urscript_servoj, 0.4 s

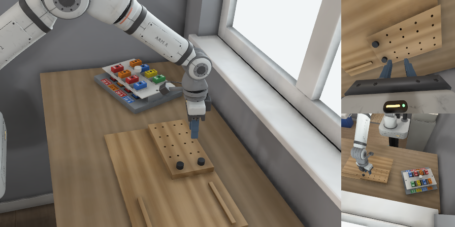R joints 4 46 81 -1 48 13, 707 -46 109, 8 -2 -100, 27 96 0, 34. Torso joints 503. Camera 309 -837 776, 31 76 -57, 94 -32 7
servoj([0.0647, 0.7972, 1.4211, -0.0230, 0.8453, 0.2264])
rq_move(177)
set_torso([0.503])

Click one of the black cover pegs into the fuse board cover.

servoj([0.1575, 0.8582, 1.3831, -0.0131, 0.8081, 0.1096])
